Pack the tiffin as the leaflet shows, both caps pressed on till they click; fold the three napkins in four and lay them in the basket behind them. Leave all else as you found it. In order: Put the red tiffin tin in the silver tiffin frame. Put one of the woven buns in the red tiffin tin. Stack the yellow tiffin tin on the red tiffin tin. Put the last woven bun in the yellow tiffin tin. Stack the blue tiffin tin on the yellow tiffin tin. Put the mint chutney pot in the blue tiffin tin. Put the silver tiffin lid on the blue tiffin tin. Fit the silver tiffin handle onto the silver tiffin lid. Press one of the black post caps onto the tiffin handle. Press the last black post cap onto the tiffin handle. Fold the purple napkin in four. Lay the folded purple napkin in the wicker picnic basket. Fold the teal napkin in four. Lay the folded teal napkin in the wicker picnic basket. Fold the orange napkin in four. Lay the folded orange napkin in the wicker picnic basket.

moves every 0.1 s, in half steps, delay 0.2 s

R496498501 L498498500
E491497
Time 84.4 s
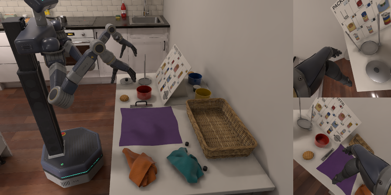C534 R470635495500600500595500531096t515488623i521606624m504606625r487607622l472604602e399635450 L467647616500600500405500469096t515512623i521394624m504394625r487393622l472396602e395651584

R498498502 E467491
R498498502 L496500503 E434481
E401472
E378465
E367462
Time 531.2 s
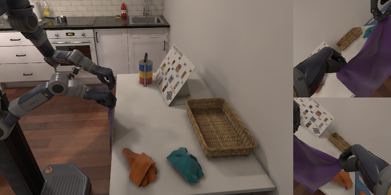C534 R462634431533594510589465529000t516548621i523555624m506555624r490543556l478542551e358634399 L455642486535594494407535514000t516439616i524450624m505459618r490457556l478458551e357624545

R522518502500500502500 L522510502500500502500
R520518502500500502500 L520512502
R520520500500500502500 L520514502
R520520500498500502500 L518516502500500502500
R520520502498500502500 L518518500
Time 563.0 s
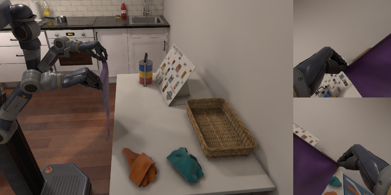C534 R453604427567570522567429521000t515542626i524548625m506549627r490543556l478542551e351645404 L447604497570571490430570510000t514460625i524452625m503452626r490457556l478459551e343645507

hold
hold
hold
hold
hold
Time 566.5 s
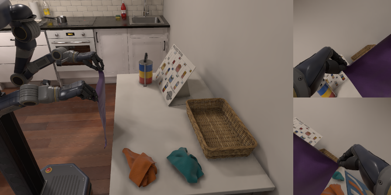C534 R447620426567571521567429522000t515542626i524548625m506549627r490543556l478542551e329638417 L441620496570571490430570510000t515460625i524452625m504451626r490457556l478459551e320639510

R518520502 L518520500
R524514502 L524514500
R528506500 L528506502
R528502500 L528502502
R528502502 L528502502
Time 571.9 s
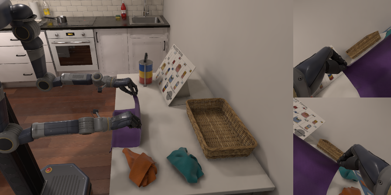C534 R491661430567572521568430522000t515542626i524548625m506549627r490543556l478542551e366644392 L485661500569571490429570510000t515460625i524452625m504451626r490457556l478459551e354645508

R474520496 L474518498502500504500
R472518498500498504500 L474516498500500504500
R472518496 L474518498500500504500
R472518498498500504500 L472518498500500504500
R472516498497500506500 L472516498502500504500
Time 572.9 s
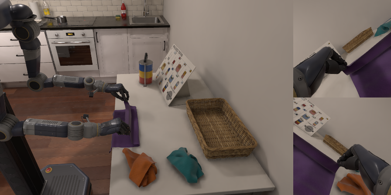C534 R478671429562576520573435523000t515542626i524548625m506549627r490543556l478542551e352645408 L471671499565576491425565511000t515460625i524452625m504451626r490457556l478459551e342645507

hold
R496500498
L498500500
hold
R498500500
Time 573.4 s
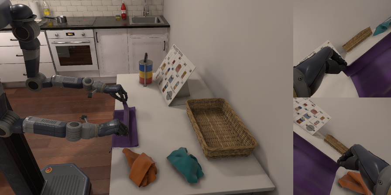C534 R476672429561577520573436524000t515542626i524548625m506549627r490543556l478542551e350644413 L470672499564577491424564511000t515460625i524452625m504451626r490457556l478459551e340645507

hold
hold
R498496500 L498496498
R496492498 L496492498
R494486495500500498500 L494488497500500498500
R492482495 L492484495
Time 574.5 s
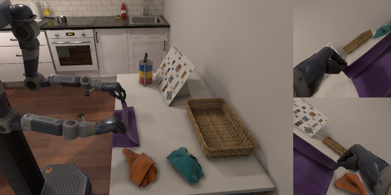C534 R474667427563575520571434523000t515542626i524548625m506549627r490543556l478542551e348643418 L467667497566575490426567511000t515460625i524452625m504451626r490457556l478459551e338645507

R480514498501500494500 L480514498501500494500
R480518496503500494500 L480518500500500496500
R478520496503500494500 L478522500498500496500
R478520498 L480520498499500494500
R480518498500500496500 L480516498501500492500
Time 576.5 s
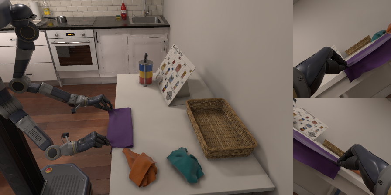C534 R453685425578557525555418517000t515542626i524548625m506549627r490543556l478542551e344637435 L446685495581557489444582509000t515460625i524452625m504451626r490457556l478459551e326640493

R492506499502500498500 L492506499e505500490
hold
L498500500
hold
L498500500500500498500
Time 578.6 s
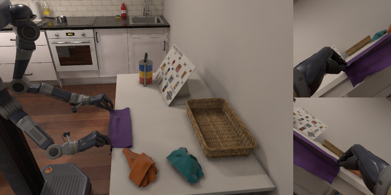C534 R456683425577558525555419518000t515542626i524548625m506549627r490543556l478542551e344637434 L449683495580558489442581509000t515460625i524452625m504451626r490457556l478459551e327640489

R526470502497500506500 L528470500501500506500
R526470502497500506500 L526468502501500506500
R526468502500500504500 L526468502501500506500
R526468500500500504500 L526470502501500506500
R526470502498500504500 L526470502
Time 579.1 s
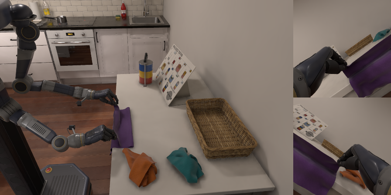C534 R464675426574563524560422520000t515542626i524548625m506549627r490543556l478542551e344638431 L457675496577563489438578509000t515460625i524452625m504451626r490457556l478459551e329641494

R526468502498500504500 L526470502500500504500
R526468502500500504500 L526468502
R526468502500502504500 L526468502502500504500
R524468502 L526468502
R524468502498500502500 L526466502500500502500
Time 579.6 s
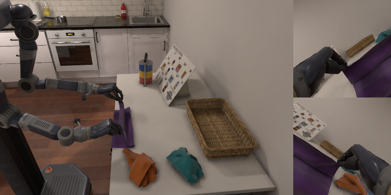C534 R472667426571566523563425521000t515542626i524548625m506549627r490543556l478542551e345641424 L464667496574566489434575510000t515460625i524452625m504451626r490457556l478459551e333643500

R526470502498500504500 L526468502500500504500
R526468500 L524468500500500504500
R524468500500500504500 L524468502500500504500
R524468502500500504500 L524466502500500504500
R522466502500500502500 L522466502
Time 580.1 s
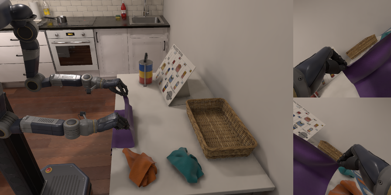C534 R479659427569569522565427521000t515542626i524548625m506549627r490543556l478542551e350644412 L472659497572569489432572510000t515460625i524452625m504451626r490457556l478459551e340645505

R520464502500500502500 L520466504502498502500
R518462504 L518464502
R516462501 L518464502
R514462501 L516464503
R516462501 L514462503
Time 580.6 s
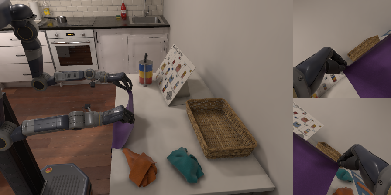C534 R485649428568570522567429522000t515542626i524548625m506549627r490543556l478542551e358645396 L478649497570571490430571510000t515460625i524452625m504451626r490457556l478459551e348646508

R514462501 L514462501
R514462501 L514462501
R512466501 L512466501
R510470501 L510470501
R506478501 L506478501
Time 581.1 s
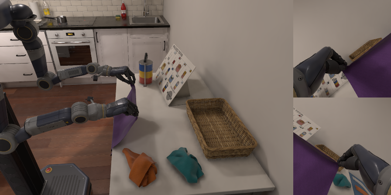C534 R490639428568570522567429522000t515542626i524548625m506549627r490543556l478542551e366644391 L483639498570571490430571510000t515460625i524452625m504451626r490457556l478459551e355645511

R502486500 L502486500
hold
R498496500
hold
hold
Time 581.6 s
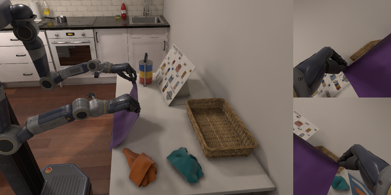C534 R492636428568570522567429522000t515542626i524548625m506549627r490543556l478542551e369644389 L485635498570571490430571510000t515460625i524452625m504451626r490457556l478459551e358645511

hold
hold
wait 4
R498502500 L500500500
R498506500 L500504500
R498512500 L500512500
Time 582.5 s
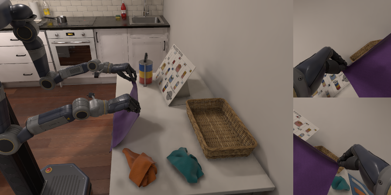C534 R492636428568570522567429522000t515542626i524548625m506549627r490543556l478542551e369644389 L485636498570571490430571510000t515460625i524452625m504451626r490457556l478459551e358645511

R498518500 L500518500
R498522498 L500522500498500502500
R498524498 L500524500
R498526500 L500526500
R498528500 L500526500
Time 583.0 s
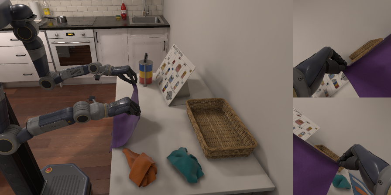C534 R492640428568570522567429522000t515542626i524548625m506549627r490543556l478542551e368644389 L485640498570571490430570510000t515460625i524452625m504451626r490457556l478459551e357645511

R496526500 L498526500
R492524499 L494526499
R490522497 L490524499
R488524499 L486522499
R486524499 L486522499
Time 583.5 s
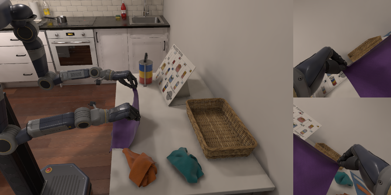C534 R491648428568570522567429522000t515542626i524548625m506549627r490543556l478542551e366644390 L485648498570571490430570510000t515460625i524452625m504451626r490457556l478459551e356645511

R484524499 L486522499
R482522498500500502500 L482522500
R480520498498500504500 L480520498500500502500
R478518498498500504500e482500500 L480518498500502504500
R476516498500500504500e482500498 L480516498
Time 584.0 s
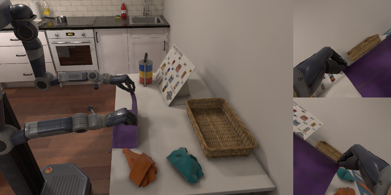C534 R488654427567571521568430522000t515542626i524548625m506549627r490543556l478542551e362644390 L481654497569571490429570510000t515460625i524452625m504451626r490457556l478459551e351645510

R478516496500500504500e481502506 L478516498502500504500
R478516498e481502510 L478516498
R478518498498498504500 L478516498500500502500
R478518498 L478518498500500504500
R476516498500500504500 L478518500
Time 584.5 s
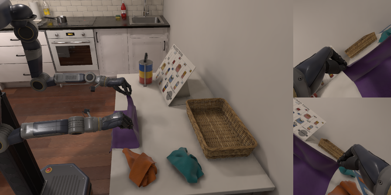C534 R482659427565573521570432522000t515542626i524548625m506549627r490543556l478542551e356645392 L476659497567573490427568510000t515460625i524452625m504451626r490457556l478459551e346646508

R476516496 L478518500502500502500
R478516498498500504500 L478516498502500504500
R478518500e490494477 L480516498
R480516500500500504500e493492469 L482514500500500502500
R482512498e494492473 L484514499500500502500
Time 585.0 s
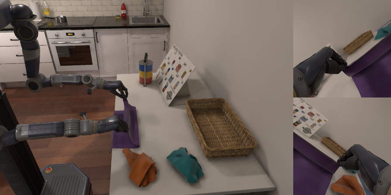C534 R477664426563575520572434523000t515542626i524548625m506549627r490543556l478542551e352644390 L470664496564576490425565511000t515460625i524452625m504451626r490457556l478459551e341645506

R488506499e496496482 L488508499500500502500
R492504501e499498488 L492506499
R494502501e501498494
Re500500498
hold
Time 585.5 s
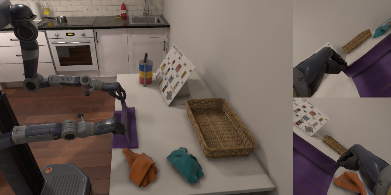C534 R473667426562576520573435523000t515542626i524548625m506549627r490543556l478542551e350643383 L468667496563577490424564511000t515460625i524452625m504451626r490457556l478459551e338645504

hold
hold
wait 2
Re505496488
hold
Re508494483 L496500500
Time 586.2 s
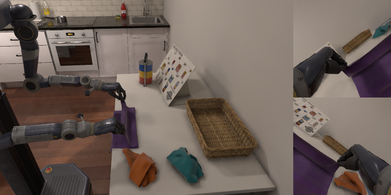C534 R473667426561576520573435523000t515542626i524548625m506549627r490543556l478542551e350643383 L468667496563577490424564511000t515460625i524452625m504451626r490457556l478459551e338645504

hold
Re508496483
hold
Re510494483
hold
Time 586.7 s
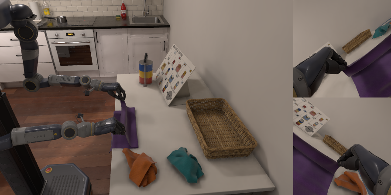C534 R473667426561576520573436524000t515542626i524548625m506549627r490543556l478542551e352641379 L467667496563577490424564511000t515460625i524452625m504451626r490457556l478459551e338644504

Re510494481
hold
Re512492479
Re514488473 L498498502
Re517488471
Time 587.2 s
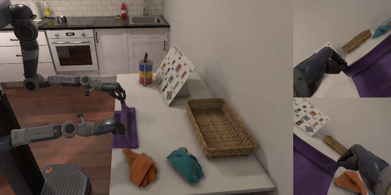C534 R473667426561576520573436523000t515542626i524548625m506549627r490543556l478542551e354640375 L467667496563577490424564511000t515460625i524452625m504451626r490457556l478459551e338645504

Re519486470
Re525482464
Re532476459
Re542468452
Re553460446
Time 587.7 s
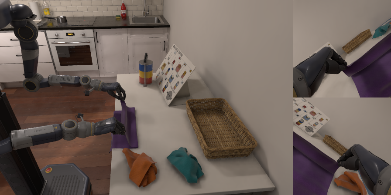C534 R473667426561576520573436523000t515542626i524548625m506549627r490543556l478542551e358636366 L467667496563577490424564511000t515460625i524452625m504451626r490457556l478459551e338644504

Re563450445
Re560452457
R496498500 L496498500
R490496499500500498500 L490498499500500498500
R484492499 L484494499501500494500
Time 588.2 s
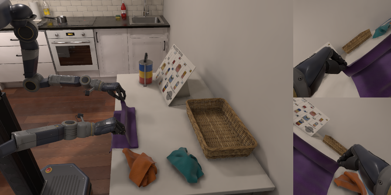C534 R473667426562576520573435523000t515542626i524548625m506549627r490543556l478542551e372625353 L467667496563577490424564511000t515460625i524452625m504451626r490457556l478459551e338644504

R482492496500500496500 L480496496499500492500
R480500494501500494500 L480506496499500492500
R478508496503500492500i496489495 L480514498499500494500
R478516498503500494500 L480518500499500494500
R480518498503500494500 L482518500501500494500e484496501
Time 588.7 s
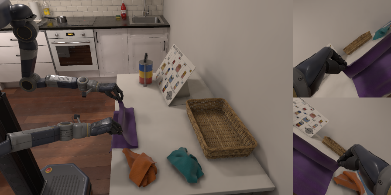C534 R469666425564574520570432523000t515542626i524548625m506549627r490543556l478542551e369625352 L463667495568573490428568511000t515460625i524452625m504451626r490457556l478459551e334644504

R482516498501500494500 L482516500501500494500e486496495
R482518498501500494500 L482516500499498494500e487496485
R480518500503500494500 L482516500499498494500
R480518498503500494500 L480516500501500494500
R480516498503500494500 L480516500501500492500
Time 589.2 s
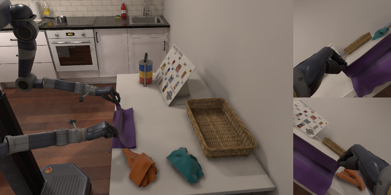C534 R465671425569569522566428522000t515542626i523549625m506549627r490543556l478542551e366626352 L459672495571569490431572509000t515460625i524452625m504451626r490457556l478459551e329642502

R480516500501500494500 L482516498499500492500
R480518500501500494500 L482516498499500494500
R480518500503500494500e498504504 L482516500499500494500
R482518500503500494500e497506506 L482518500499500494500
R482518498501500494500e499506506 L482516498499500494500
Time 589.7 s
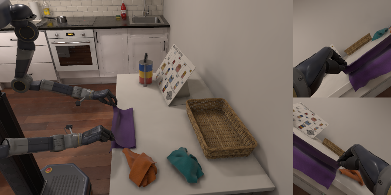C534 R460676424572565523562424520000t514542626i523549625m506549627r490543556l478542551e366625352 L454677494575565490436576509000t515460625i524452625m504451626r490457556l478459551e327641496

R482518500501500494500 L482516498499500494500
R482518498503500494500 L484520501499500494500
R484520499503500494500 L484520501499502494500
R484520501501500494500 L484518501499500494500
R484520501501500494500 L486520501501500494500e507500487
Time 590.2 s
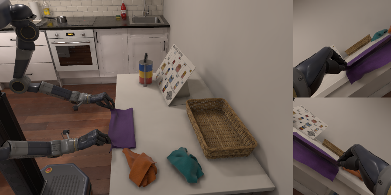C534 R455681424576560524557420518000t514542626i523549625m506549627r490543556l478542551e366627353 L450681494579560489441580508000t515460625i524452625m504451626r490457556l478459551e326640493

R484518499503500494500 L486520499501500494500e509500485
R486518499503500494500e495512514 L486516499499500494500e509500489
R488514501e489512515 L488512499498500496500e509500491
R492508501500500496500e489510511 L492508501e507500493
R496504500e493506507 L496504502500500498500e507500495
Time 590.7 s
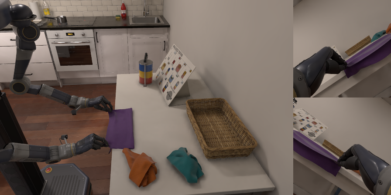C534 R452687424579556525553417517000t514542626i523549625m506549627r490543556l478542551e366629356 L447686494582555488445583508000t515460625i524452625m504451626r490457556l478459551e328640490

R498502500 L498502500
hold
hold
L498498502
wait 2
L498500502
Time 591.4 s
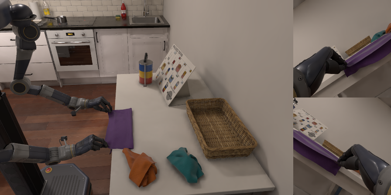C534 R451687423580555525552416517000t514542626i523549625m506549627r490543556l478542551e365630358 L446687494583555489446584508000t515460625i524452625m504451626r490457556l478459551e329640488

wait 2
L498498502
hold
L498500502
R498502500t502520492i498491496m500491494r500500501l501499501 L498502502t502481492i497506497m501508495r500501501l500500501
Rt501512496i499495498m500495496r500499504l501498504 L498502502t501489496i499501499m501503497r500502504l501501504
R498502500t500496498i500508500m500507498r500498508l500499505 L498504500t500504499i501490501m502490499r500501506l501502507
R496504500t499496499i500507501m499503499r500498505l500498507 L496504500t500500499i501494501m501497500r500502508
R496504500t500493499i499508499m500508499r500500502 L496504502t500507499i500487499m501489500l500501504
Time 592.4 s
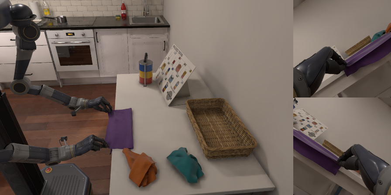C534 R451688423580555525552416517000t515542626i524550625m507550627r490542557l479541552e365631358 L446688494583555489446584508000t515461625i523452625m506451626r490458557l478459552e329640488

R498502500t500496500i500503500m500504500r500500502l501499503 L496506502500502500500t500502500i500495499m500497500
R498502500t500490500i500508500m500510500 Lt500510500i500490500m500490500r500500502l500500501
R498502500t500497500i500502500m500503500 L496504500t500503500i500497500m500497500
R499504494t500491500i500508500m500508500r500500502 L492508499498500498500t500508500i500493500m500493500
R497508486t500498500i500502500m500502500 L490512499t500502500i500498500m500498500
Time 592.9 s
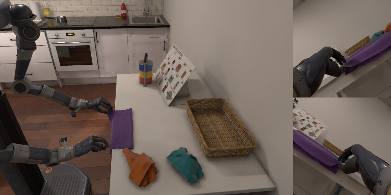C534 R451689423580555525552416517009t515535624i524559626m506559625r490541564l479539559e365631359 L446689494583555488446584508010t515466624i524440625m506440625r490460565l478461559e330640489

R498508482t500493500i500507500m500507500e496500500 L488516501500500496500t500506500i500494500m500494500e509500491
R497508484t500498500i500502500m500502500e492502501 L486516501500500496500t500503500i500498500m500498500e511500489
R498506482t500495500i500505500m500505500e494500499 L484514499498500496500t500505500i500496500m500496500
R498504482t500498500i500502500m500502500e494498497 L484512497498500496500
R498500482t500496500i500503500m500503500e494498495 L482510500500500496500i500497500m500497500
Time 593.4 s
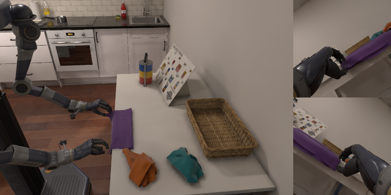C534 R451691420580555526552416517026t515527624i524567625m506567625r490541566l479539559e364631358 L443693494584552488448585508026t515474624i524432625m507432625r490460566l478461559e332641488

R500500482e493498493 L482508500500500496500t500502500i500498500m500497500
R498500480t500497500i500502500m500502500e493496493 L480508498498500496500t501502500i500498500
R498498480i500502500m500502500e495496493 L480506500498500496500t501502500i500498500m500498500
R498498482e497496494 L482506500
R499498486e498496496 L484506499500500498500t500501500
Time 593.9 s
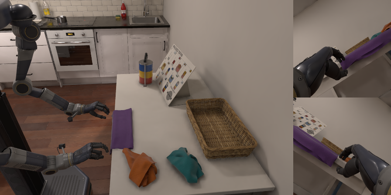C534 R451692414580555525552416517033t515523624i524571626m506571625r490541566l479539559e363630357 L439695493586549487451587507033t515477624i524429625m507428625r490460566l478461559e332641487

R499498490e498498498 L488504499
R499498494 L492504501500500498500
L494502501
R498498500
hold
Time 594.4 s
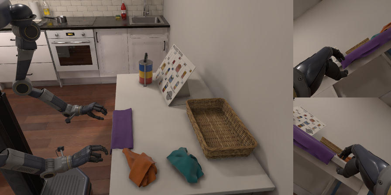C534 R451692410580555525552416517035t514522624i524572626m506572625r490541566l479539559e362629356 L435697493587547487453588507036t515478624i524428625m507427625r490460566l478461559e332640487

hold
hold
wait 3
L498498502
Re492506497 L498496502e495504493
Re484514495 Le489512489
